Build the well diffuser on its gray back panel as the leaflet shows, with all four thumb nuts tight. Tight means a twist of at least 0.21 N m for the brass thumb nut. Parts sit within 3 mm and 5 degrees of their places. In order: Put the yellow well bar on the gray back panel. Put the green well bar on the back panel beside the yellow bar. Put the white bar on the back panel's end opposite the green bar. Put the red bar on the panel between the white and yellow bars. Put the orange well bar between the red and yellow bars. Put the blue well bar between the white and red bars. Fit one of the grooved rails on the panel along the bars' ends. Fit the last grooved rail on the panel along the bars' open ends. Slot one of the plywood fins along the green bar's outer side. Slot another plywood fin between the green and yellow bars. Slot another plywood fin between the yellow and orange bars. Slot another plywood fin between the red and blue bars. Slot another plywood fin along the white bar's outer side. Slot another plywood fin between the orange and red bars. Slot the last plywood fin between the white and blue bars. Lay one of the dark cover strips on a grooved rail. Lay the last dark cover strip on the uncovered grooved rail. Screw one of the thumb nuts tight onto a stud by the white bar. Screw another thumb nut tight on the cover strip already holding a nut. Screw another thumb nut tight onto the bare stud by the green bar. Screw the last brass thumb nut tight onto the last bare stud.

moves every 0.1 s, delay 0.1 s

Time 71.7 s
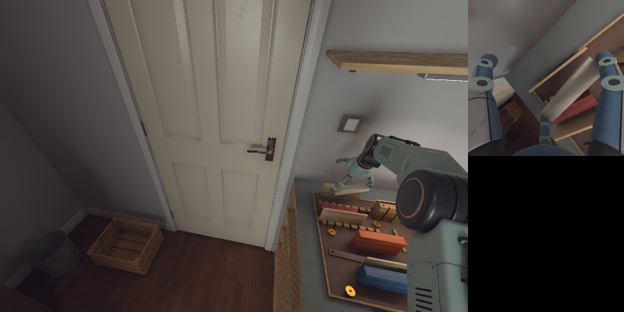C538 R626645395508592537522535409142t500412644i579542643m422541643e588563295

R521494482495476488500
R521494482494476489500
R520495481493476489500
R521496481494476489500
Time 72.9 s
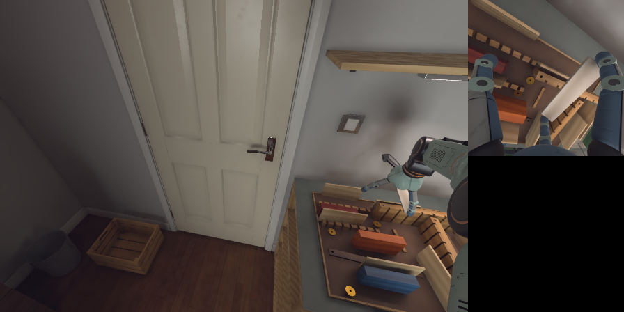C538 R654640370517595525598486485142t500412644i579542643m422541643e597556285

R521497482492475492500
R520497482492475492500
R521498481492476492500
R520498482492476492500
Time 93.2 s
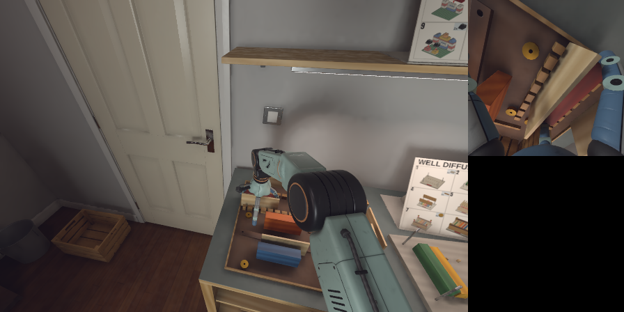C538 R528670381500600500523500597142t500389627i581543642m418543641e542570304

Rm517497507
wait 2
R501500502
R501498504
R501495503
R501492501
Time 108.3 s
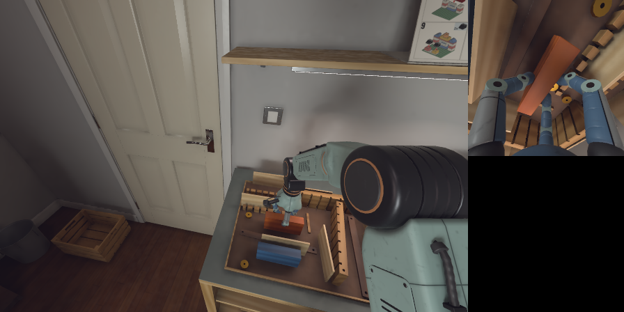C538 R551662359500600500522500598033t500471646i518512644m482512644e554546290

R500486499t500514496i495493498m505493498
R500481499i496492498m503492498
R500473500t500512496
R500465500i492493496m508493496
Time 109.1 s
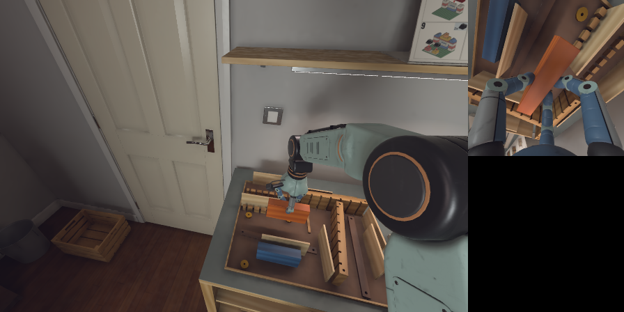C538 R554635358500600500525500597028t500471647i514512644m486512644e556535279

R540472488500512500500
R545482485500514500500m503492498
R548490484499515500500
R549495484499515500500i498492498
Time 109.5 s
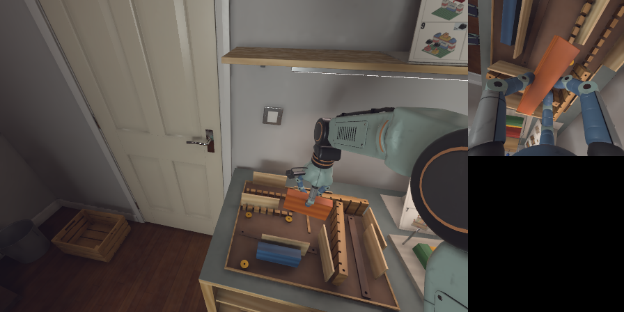C538 R570626353499600500542500591029t500471647i514512644m486512644e563530272

R550497484500515500500
R550498483500515499500
R549500483499515499500m502491497
R549500484499515500500
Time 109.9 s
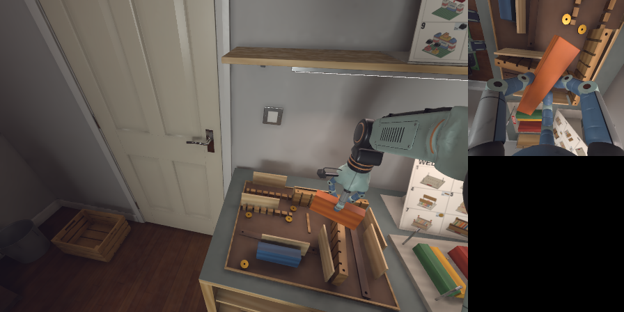C538 R593625346499600500562500579029t500471647i515512644m486512644e570529268

R549500484500516500500
R550500483500516499500
R549500484500515499500
R549499484500515499500i499491497m501491497
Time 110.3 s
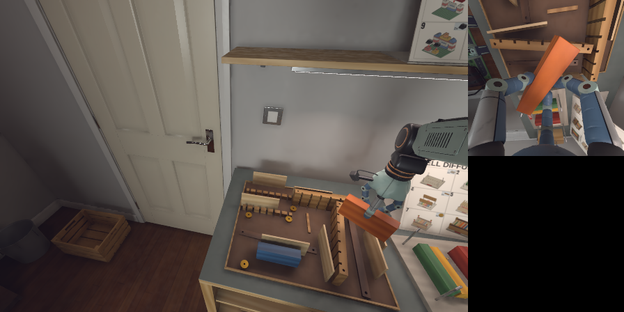C538 R615625338499600500579501561028t500471647i515512644m485512644e579530267

R548499484500515499500i495494497m505494497
R549500483499515500500
R549500483499515500500
R549500484500516499500
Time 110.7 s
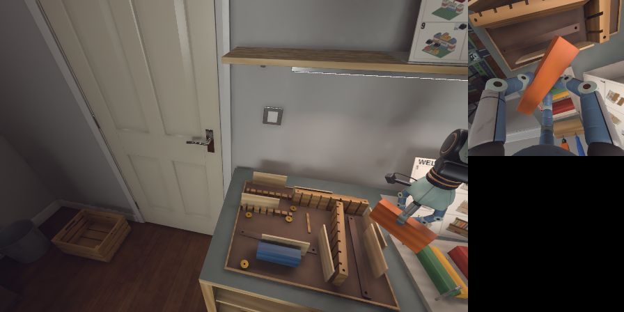C538 R637625331499600500591501541028t500471647i514512644m486512644e588534266

R549499484500515499500
R548499484500515500500
R549501483500515500500
R549503483500515499500
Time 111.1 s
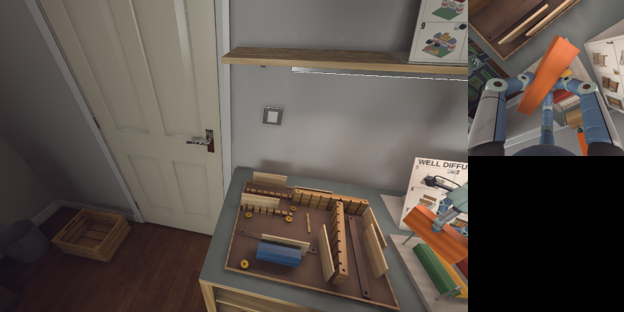C538 R659625324498600500598502519028t500471647i514512644m486512644e600540266

R548506484500515499500
R545510486500514499500
R540515487500513499500
R534520489500511499500
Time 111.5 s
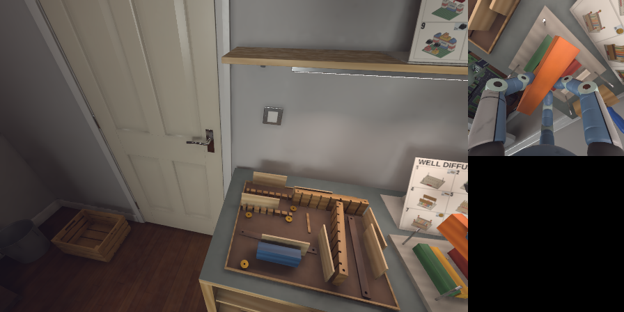C538 R679629317499600500600501496028t500471647i513512644m486512644e613551266

R524523492500507500500
R514525495500504500500
R506522497
R502515499
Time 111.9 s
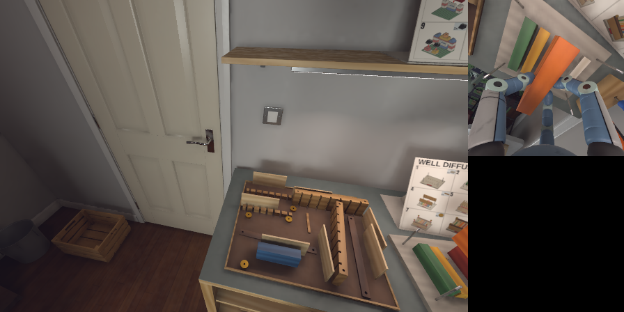C538 R688639314498600500599502486028t500471647i513512644m486512644e619558267

R500508500
hold
hold
R500500500
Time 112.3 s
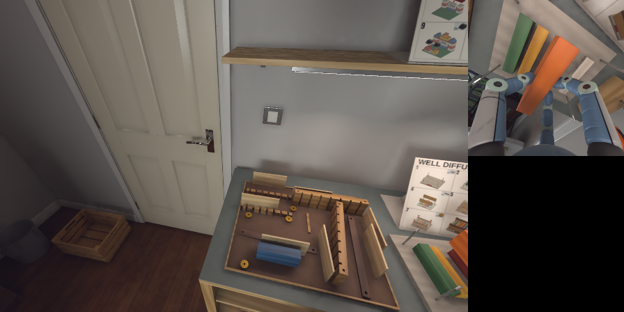C538 R689642314499600500599501487028t500471647i513512644m486512644e619559267

hold
hold
hold
R500505501
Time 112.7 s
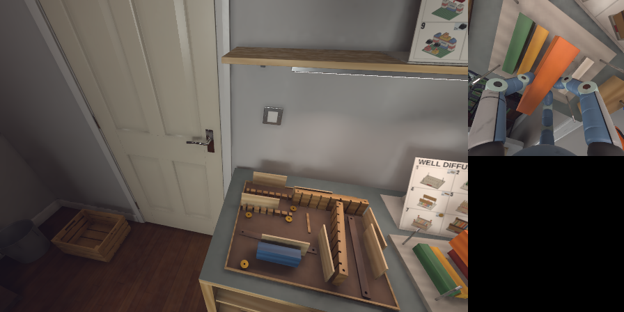C538 R689643314499600500599501487028t500471647i513512644m486512644e619559267

R500512501500500501500
R500518500
R500520500500500502500
R500519500
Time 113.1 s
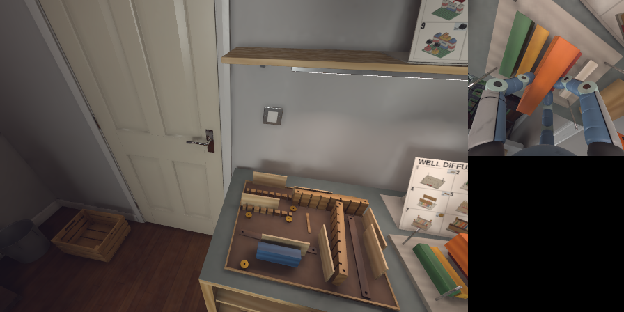C538 R689650314497600500599503487028t500471647i513512644m486512644e621563268

R500517500500499501500
R500513500
R500509500
R500507500
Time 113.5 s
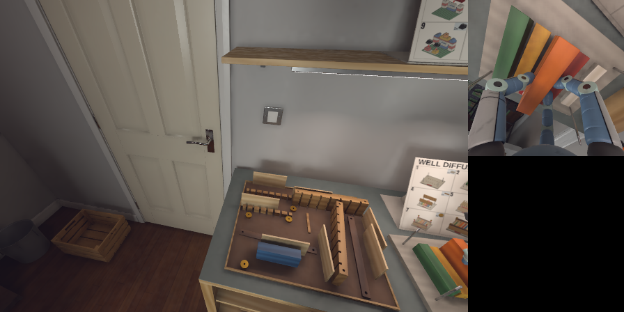C538 R689656314496600500599504487028t500471647i513512644m486512644e622566269

R500506500
R500506500
R500506500
hold
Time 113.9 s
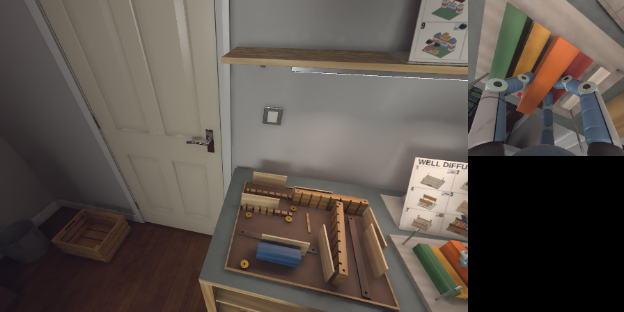C538 R689659314496600500599504487028t500471647i513512644m486512644e623567269

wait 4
R499502500t500506498i498497499m502497499
Rt500499500i499500500m500499500
R500501500t500498500i502501500m498501500
Rt500496500i504502500m496502500
Rt500494500i512504501m489504501
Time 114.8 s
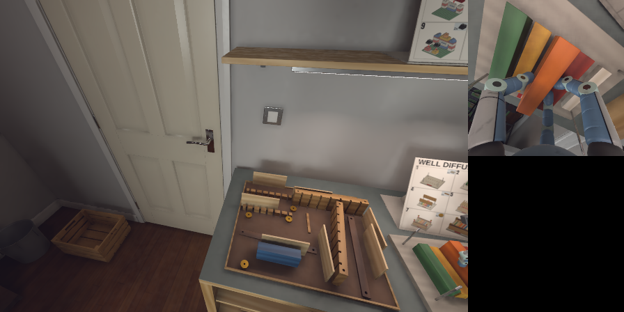C538 R689659314496600500599504487031t500468647i514514643m486513643e623567269

Ri514504502m485504502
Rt500499500m488503503
Rt500502500i506501502m493501502
R500497500i503500501
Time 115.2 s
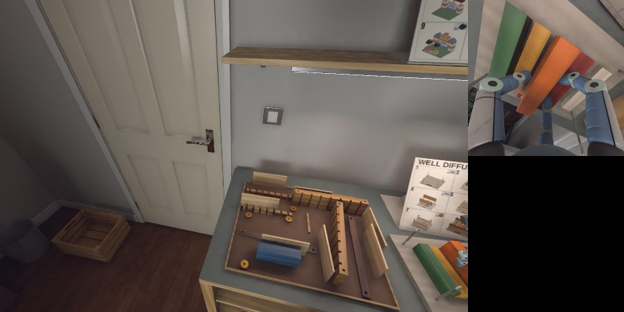C538 R689659314496600500599504487051t500465647i527517646m472517646e623567269

R500493500
R500489500
R500486500
R500484500
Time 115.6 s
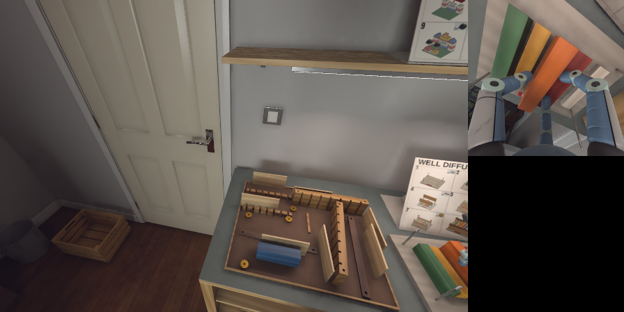C538 R689656314496600500599504487051t500466647i528517646m471517646e622565269

R500483500
R500486500
R500493500
hold
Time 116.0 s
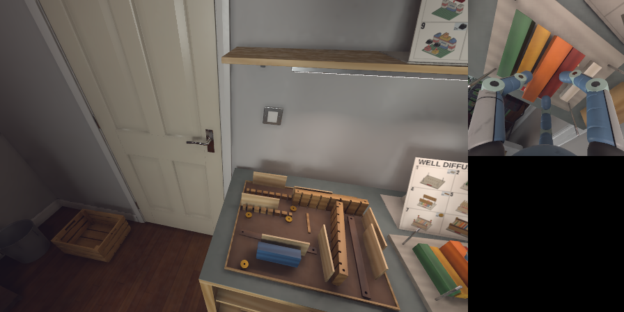C538 R689650315496600500599504487051t500466647i528517646m471517646e621563268

hold
Rt500492500i506503501m494503501
Rt500490501i507504501m493504501
Rt500490501i507504501m493504501
Rt500490501i507504501m493504501
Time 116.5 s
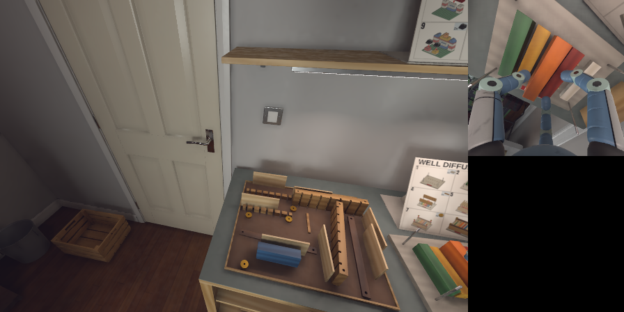C538 R689650314496600500599504487065t500457648i534520647m466520647e621563268

Rt500490500i507504501m493504501
Rt500490500i507504501m493504501
Rt500489499i507504500m493504500
Rt500489499i508504500m493504500
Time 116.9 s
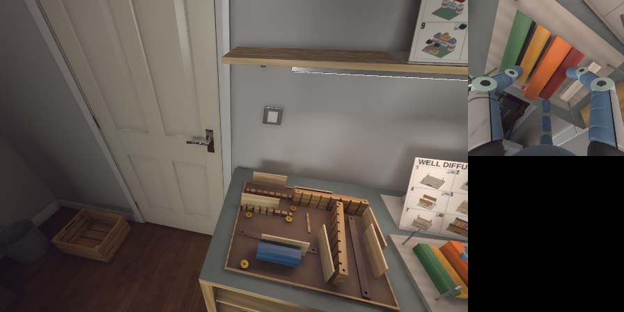C538 R689650314496600500599504487083t500447648i541524648m459524648e621563268

Rt500489499i508504500m493504500
Rt500490499i508504500m493504500
Rt500490498i507504499m493504499
Rt500490498i507504499m492504499
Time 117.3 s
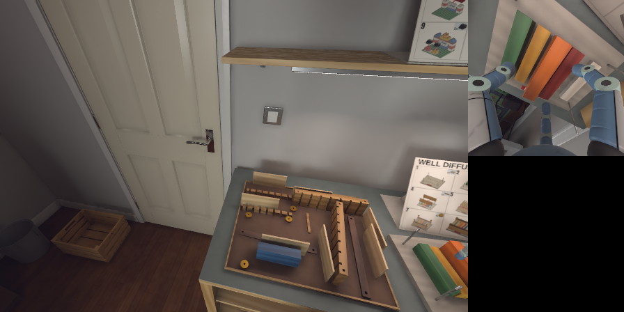C538 R689650314496600500599504487107t500432646i551529648m450529648e621563268

R500498500t500490497i507504499m492504499
R498492500t500490497i507504499m493504499
R494485500500499500500t500490496i507504498m493505498
R483484500500495500500t500490496i507504498m493505498
